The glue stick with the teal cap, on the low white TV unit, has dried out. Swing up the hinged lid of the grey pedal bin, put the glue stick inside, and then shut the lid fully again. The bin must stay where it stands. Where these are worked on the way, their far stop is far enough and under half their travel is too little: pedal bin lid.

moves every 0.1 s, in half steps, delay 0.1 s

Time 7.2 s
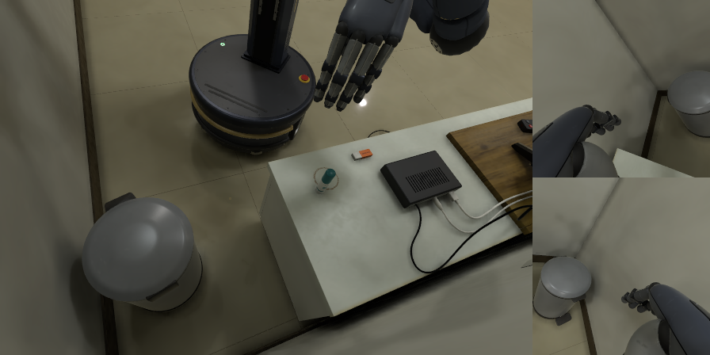C560 R445563388500600500457500409096t515488623i521606624m504606625r487607622l472604602e390534455 L537563337500600500542500591096t515512623i521394624m504394625r487393622l472396602e605565380

hold
R500502500 L500502500
R500510500e500510500 L500510500e500510500
R500520500e500520500 L500518500e500520500
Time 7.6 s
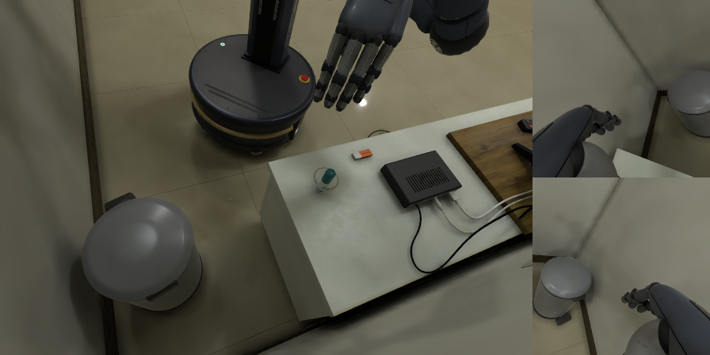C560 R445563388500600500457500409096t515488623i521606624m504606625r487607622l472604602e390535455 L537563337500600500542500591096t515512623i521394624m504394625r487393622l472396602e605566380

R500528500e500528500 L500528500e498528500
R500534500e500534500 L500534500e502534500
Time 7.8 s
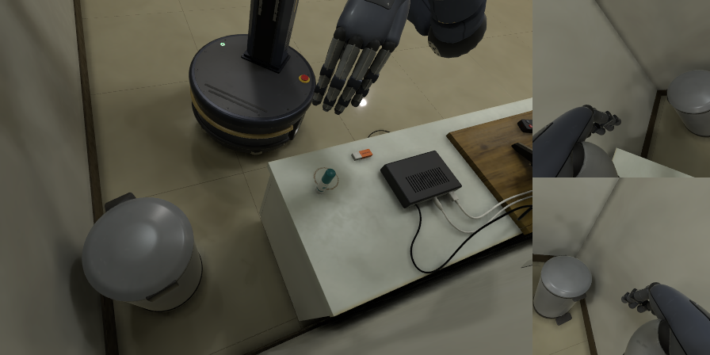C560 R445566388500600500458500409096t515488623i521606624m504606625r487607622l472604602e390538455 L537566337500600500542500591096t515512623i521394624m504394625r487393622l472396602e605569380

R500542500e500542500 L500544500e502542502
R500548500e498544500 L500548500e504544502
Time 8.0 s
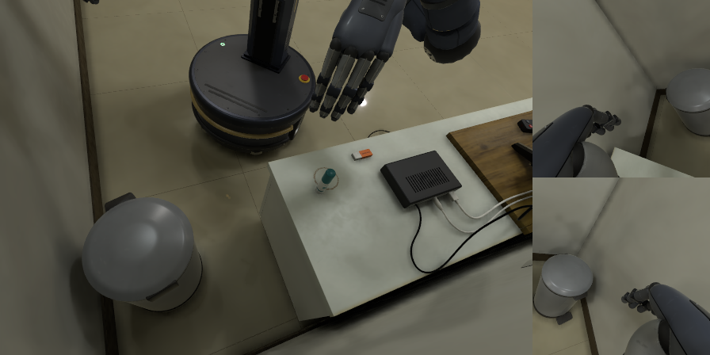C560 R445569388500600500458500409096t515488623i521606624m504606625r487607622l472604602e390540455 L537569337500600500542500591096t515512623i521394624m504394625r487393622l472396602e606571380

R500546500e498542500 L500546500e502542502
R500538500e500538500 L500538500e500538500
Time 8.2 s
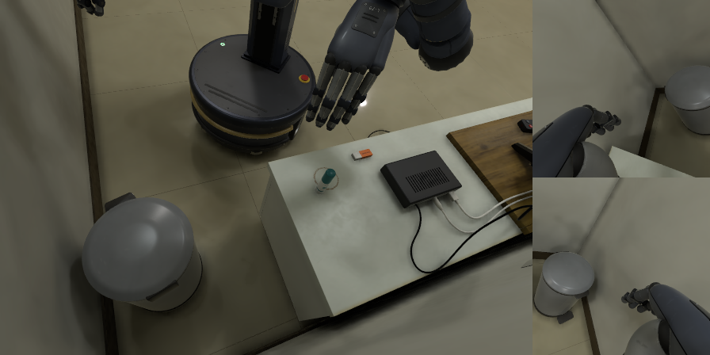C560 R445576388500600500458500409096t515488623i521606624m504606625r487607622l472604602e390547455 L537576337500600500543500591096t515512623i521394624m504394625r487393622l472396602e606579381

R500536500e500538500 L500536500e498538498
R500538500e500540500 L500538500e500540500
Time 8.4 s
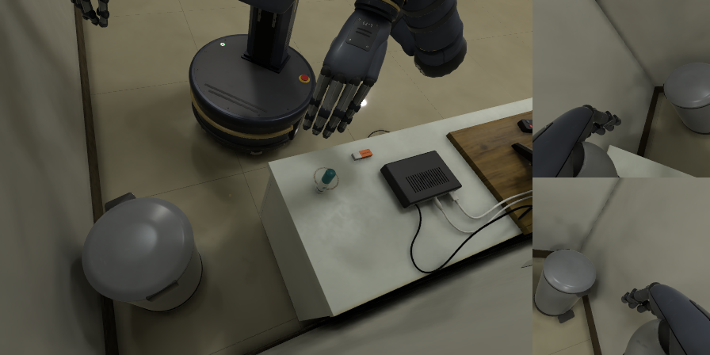C560 R445580388500600500458500409096t515488623i521606624m504606625r487607622l472604602e390551455 L537580337500600500542500591096t515512623i521394624m504394625r487393622l472396602e606583381

R500540500e500540500 L500540500e500540500
R500538500e500540500 L500538502e500540500
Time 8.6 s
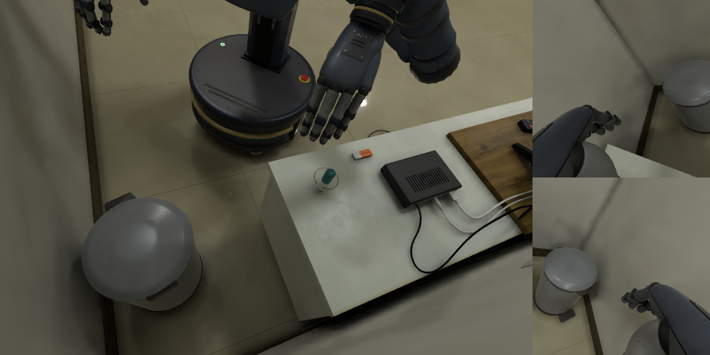C560 R445584388500600500458500409096t515488623i521606624m504606625r487607622l472604602e390554455 L537583337500600500542500591096t515512623i521394624m504394625r487393622l472396602e606585381

R500540502e500540500 L500540502e500540500
R500540502e500540500 L500538500e500538500
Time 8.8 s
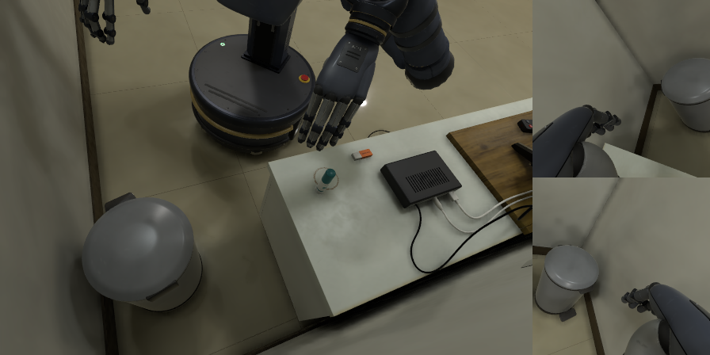C560 R445589388500600500458500409096t515488623i521606624m504606625r487607622l472604602e390560455 L537589337500600500542500591096t515512623i521394624m504394625r487393622l472396602e606592381

R500538500e500538500 L500538500e500538500
R500536500e500536500 L500536500e500538500
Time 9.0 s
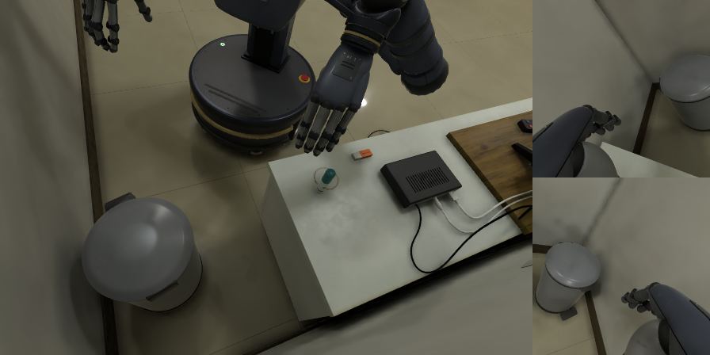C560 R445594388500600500458500409096t515488623i521606624m504606625r487607622l472604602e390565455 L537593337500600500542500591096t515512623i521394624m504394625r487393622l472396602e606596381

R500536500e500536500 L500536500e500536500
R500536500e500536500 L500536500e500536500
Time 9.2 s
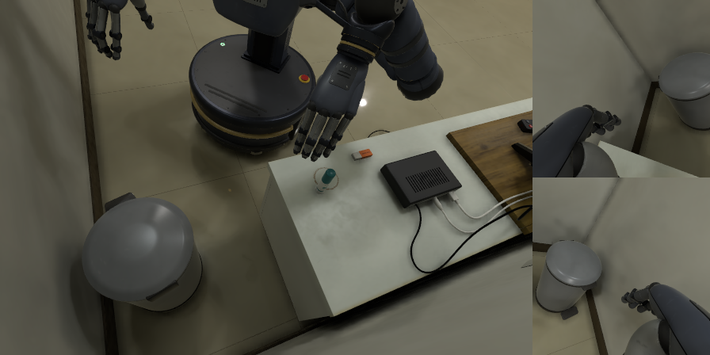C560 R445598388500600500458500409096t515488623i521606624m504606625r487607622l472604602e390569455 L537597337500600500542500591096t515512623i521394624m504394625r487393622l472396602e606600381

R500536500e500536500 L500536500e500536500
R500534500e500536500 L500536500e500536500
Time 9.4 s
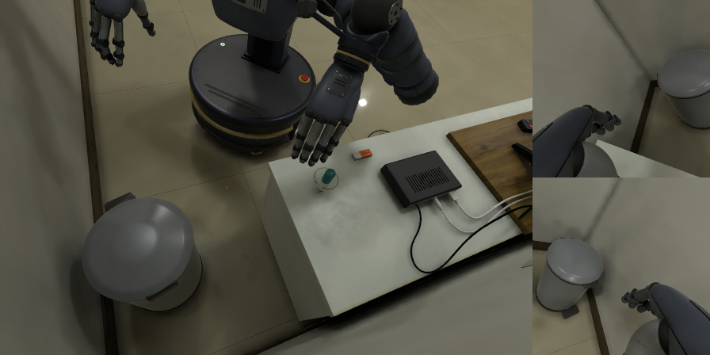C560 R445601388500600500458500409096t515488623i521606624m504606625r487607622l472604602e390571455 L537600337500600500542500591096t515512623i521394624m504394625r487393622l472396602e606602381

R500536500e500538500 L500538500e500538500
R500540500e500540500 L500538500e500538500
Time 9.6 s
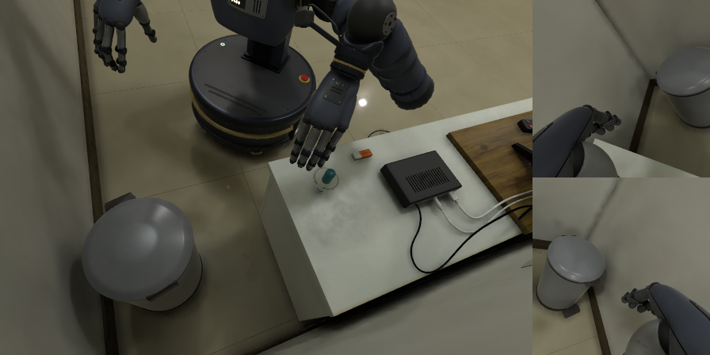C560 R445606388500600500458500409096t515488623i521606624m504606625r487607622l472604602e390577455 L537606337500600500542500591096t515512623i521394624m504394625r487393622l472396602e606608381

R500540500e500538500 L500538500e500538500
R500536500e500536500 L500536500e500538500
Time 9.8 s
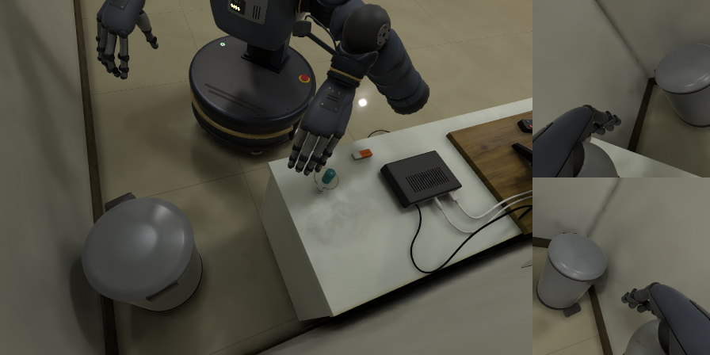C560 R445609388500600500458500409096t515488623i521606624m504606625r487607622l472604602e390579455 L537609337500600500542500591096t515512623i521394624m504394625r487393622l472396602e606610381

R500534500e500536500 L500534500e498536500
R500532500e500534500 L500532500e500534498
